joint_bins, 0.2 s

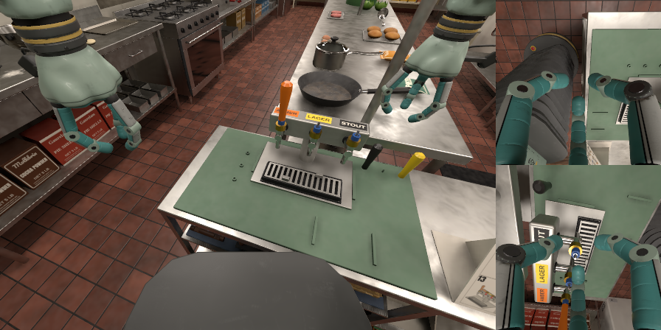R joints 128 48 -119 82 -105 116 30, 516 -363 1120, 0 0 -100, -77 64 0, 44, tips 0 -30 147, 26 15 147, -26 14 146. L joints 120 49 -87 118 -107 130 35, 375 229 1146, 0 0 -100, 98 17 0, 28, tips 0 22 147, 19 -11 146, -19 -11 146. Torso joints 349. Base. Head 0 48. Camera 104 0 1382, 67 0 -74, 0 -100 0

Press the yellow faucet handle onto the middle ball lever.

132 136 116 117 128 127 34 78 128 128 128 128 128 128 128 128 128 128 128 128 128 128 128 128 49 128 128 128 128 128 128 128 128 128 128 128 128 128 128 128
